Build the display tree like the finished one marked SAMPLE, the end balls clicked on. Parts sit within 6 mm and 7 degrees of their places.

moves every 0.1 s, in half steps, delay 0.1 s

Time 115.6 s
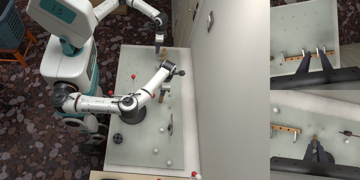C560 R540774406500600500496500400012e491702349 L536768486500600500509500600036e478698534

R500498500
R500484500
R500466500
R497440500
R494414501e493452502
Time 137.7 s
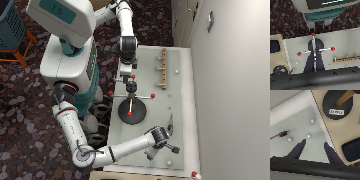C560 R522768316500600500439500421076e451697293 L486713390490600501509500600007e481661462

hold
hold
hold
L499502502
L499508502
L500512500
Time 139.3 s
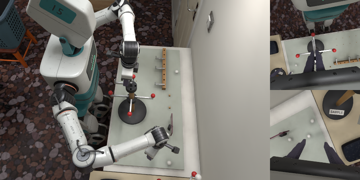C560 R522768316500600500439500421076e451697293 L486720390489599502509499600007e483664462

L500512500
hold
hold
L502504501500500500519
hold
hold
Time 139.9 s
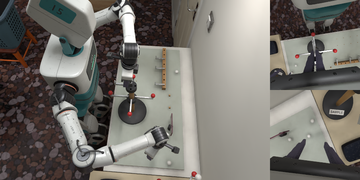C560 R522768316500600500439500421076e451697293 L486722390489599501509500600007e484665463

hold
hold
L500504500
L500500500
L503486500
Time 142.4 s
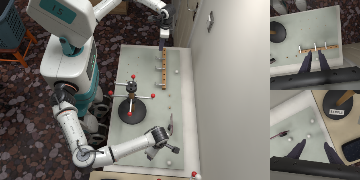C560 R522768316500600500439500421076e451697293 L540746471497600500509500600026e484682519

L540606565500498497500e503556528
L537610559498498496500e502552523
L533612552
L523602539501500496500
L514588524
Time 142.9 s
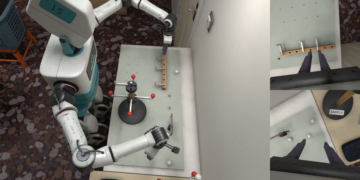C560 R522768316500600500439500421076e451696293 L548773486499600499508501600026e485694524

L507558511
L502530501
L501512498
hold
hold
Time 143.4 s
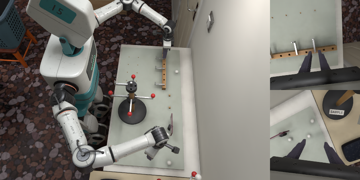C560 R522768316500600500439500421076e451697293 L550785488500600500508500600026e486700524

hold
L498516499
L497532500
L497538500
L500534500
L498526499
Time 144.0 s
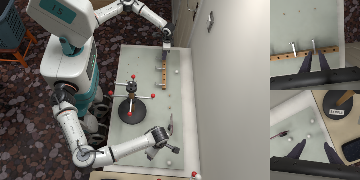C560 R522768316500600500439500421076e451697293 L550790488500600500508500600026e486703524

L500516500
hold
hold
hold
L500500500500500500474
hold
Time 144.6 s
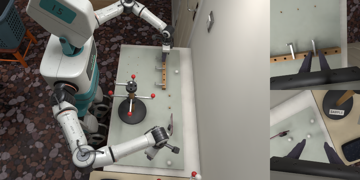C560 R522768316500600500439500421076e451697293 L549794488500600500508500600026e487705524

hold
hold
hold
hold
L500492500
L500478500
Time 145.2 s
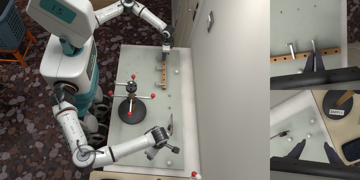C560 R522768316500600500439500421076e451697293 L549794488500600500508500600007e487705524

L500464500
L500454500
L498436496500510500500
L494412488499524502500e492456501
L488398477500536503500
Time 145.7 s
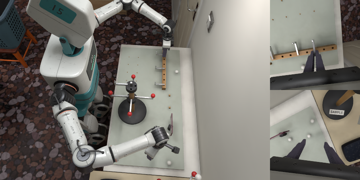C560 R522768316500600500439500421076e451697293 L549781487501600499514501599007e485700525

L482394462502546501500
L478398451502552501500
L474404443500556503500
L471412438500558503500
L467418432502560501500
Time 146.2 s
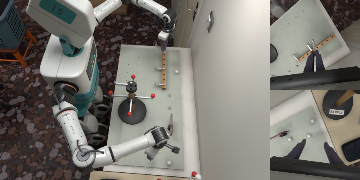C560 R522768316500600500439500421076e451697293 L543753475500600500558500582007e485688522

L466424431502560501500
L466430431500562503500
L465434428499562502500
L465436425500562500500e505464455
L465440425502564501500
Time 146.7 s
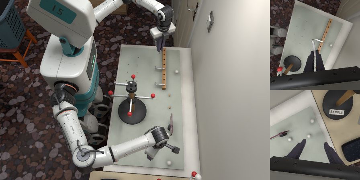C560 R522768316500600500439500421076e451697293 L534732455500600501594500535007e486679513

L464444424502564501500
L464446424500564500500
L462448426500564500500
L462452423500566500500e492460440
L462454420500566500500e488456436
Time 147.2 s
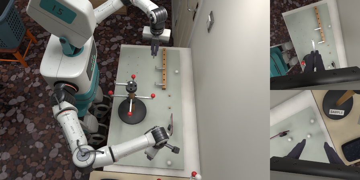C560 R522768316500600500439500421076e451697293 L523717435501600503596500473007e488671498

L460456419500566500500e483460435
L460458422500566500500e484470433
L459462420500564500500e486478432
L459466418500566500500e480476430
L459470418501566498500e477480427
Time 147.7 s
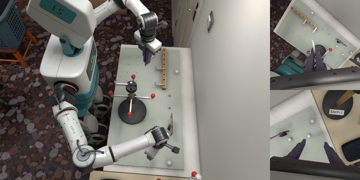C560 R522768316500600500439500421076e451697293 L512705412502600502562500421007e484661479

L457476416500566497500e481492428
L459492420498566499500e488504436
L463512429500564500500e494510447
L473532447500552500500e504516467
L485546470498536499500e513520493
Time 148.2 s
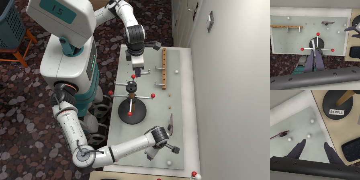C560 R522768316500600500439500421076e451697293 L500704391504600501505501400007e479660460

L496544489497522500500e517516508
L498526499e511508509
L500510500500502500500
hold
hold
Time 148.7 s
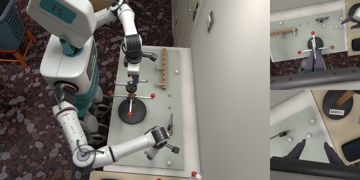C560 R522768316500600500439500421076e451697293 L499711388505600499490500400007e482663460

hold
L502512501
L503522500
L503524500
L500522500
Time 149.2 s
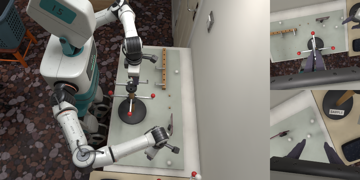C560 R522768316500600500439500421076e451697293 L500715388505600500491500400007e482664460

L500524500
L500528500
L500526500
L500518500
L500510500
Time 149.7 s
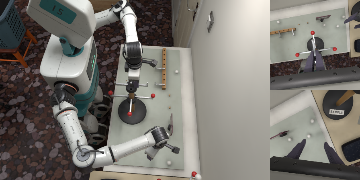C560 R522768316500600500439500421076e451697293 L500721388505600500491500400007e485667462

hold
hold
hold
L500500500500500500519
hold
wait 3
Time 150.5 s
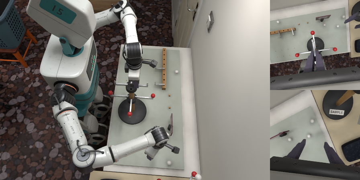C560 R522768316500600500439500421076e451697293 L500722388505600500491500400013e485667462

hold
L500496500
L500480500
L499460502
L500436503
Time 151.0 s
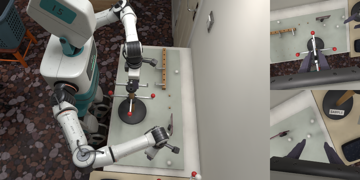C560 R522768316500600500439500421076e451697293 L500719389505600500491500400026e485667462

L508422512
L529426534
L553446556500500503500e488476521
L575478573500498503500e501486540
L584510581e520508552
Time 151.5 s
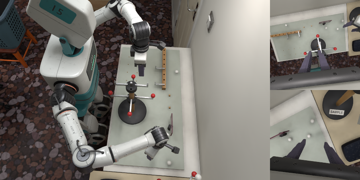C560 R522768316500600500439500421076e451697293 L508702398504600499491500400026e480660463

L583542582502500501500
L578564576502500501500
L570582567
L560592559500498500500
L552600553500498503500
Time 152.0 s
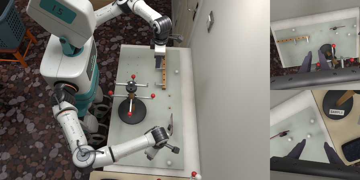C560 R522768316500600500439500421076e451697293 L529718418502600500492500400026e488668478

L548608546
L541614538e519548534
L535616533500500500500
L530618530
L524622524
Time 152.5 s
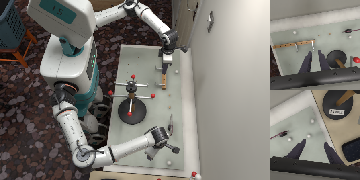C560 R522768316500600500439500421076e451697293 L541749429500600500492500400026e495682489

L519622518
L512618510500500500500
L505602507
L503580503
L502550501
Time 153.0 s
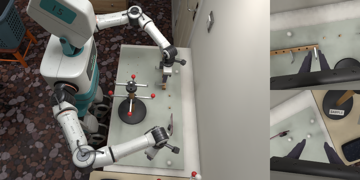C560 R522768316500600500439500421076e451697293 L545780433500600500492500400026e499699491

L500524500500500500500
L500508500
hold
hold
L500514497
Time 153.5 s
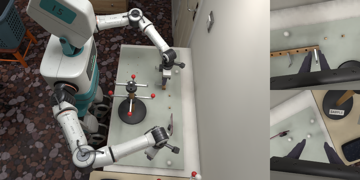C560 R522768316500600500439500421076e451697293 L545785433500600500492500400026e499703491

L500530497
L498538499
L500534500
L500524500
L500514500
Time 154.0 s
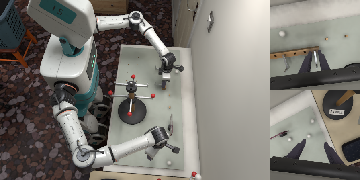C560 R522768316500600500439500421076e451697293 L545793433500600500492500400026e499707490

hold
L500502500
hold
hold
L500500500500500500474
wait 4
